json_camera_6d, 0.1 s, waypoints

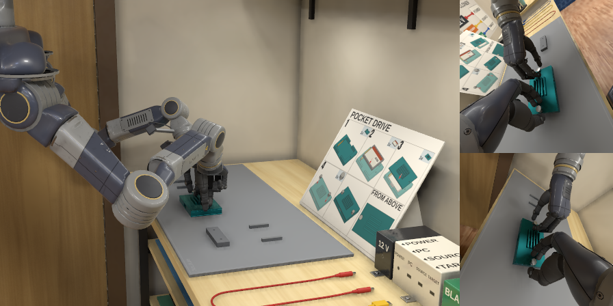R -62 132 1655, 0 97 23, 5 -23 97, 23, tips 15 27 124, 24 65 125, 6 65 125, -10 40 62, -21 39 58. L -98 103 1768, -1 97 25, -62 -20 76, 22, tips 15 -28 125, 24 -65 125, 6 -65 125, -10 -40 62, -21 -39 56. Base. Camera 575, 0 -97 -25
{"right": {"position": [-0.062, 0.132, 1.655], "rotation": [-0.999, -0.012, 0.046, 0.047, -0.234, 0.971], "gripper": 0.023, "thumb": [0.015, 0.027, 0.124], "index": [0.024, 0.065, 0.125], "middle": [0.006, 0.065, 0.125], "ring": [-0.010, 0.040, 0.062], "little": [-0.021, 0.039, 0.058]}, "left": {"position": [-0.098, 0.103, 1.768], "rotation": [-0.783, 0.148, -0.604, -0.622, -0.196, 0.758], "gripper": 0.022, "thumb": [0.015, -0.028, 0.125], "index": [0.024, -0.065, 0.125], "middle": [0.006, -0.065, 0.125], "ring": [-0.010, -0.040, 0.062], "little": [-0.021, -0.039, 0.056]}, "base": [0.000, 0.000, 0.000]}

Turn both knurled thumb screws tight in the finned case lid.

{"right": {"position": [-0.062, 0.132, 1.655], "rotation": [-0.811, 0.136, -0.568, -0.584, -0.195, 0.788], "gripper": 0.022, "thumb": [0.015, 0.028, 0.125], "index": [0.024, 0.065, 0.125], "middle": [0.006, 0.066, 0.125], "ring": [-0.010, 0.040, 0.065], "little": [-0.021, 0.039, 0.059]}, "left": {"position": [-0.099, 0.104, 1.768], "rotation": [-0.228, 0.236, -0.945, -0.974, -0.064, 0.219], "gripper": 0.022, "thumb": [0.015, -0.028, 0.125], "index": [0.024, -0.066, 0.126], "middle": [0.006, -0.066, 0.125], "ring": [-0.010, -0.040, 0.064], "little": [-0.021, -0.040, 0.058]}, "base": [0.000, 0.000, 0.000]}
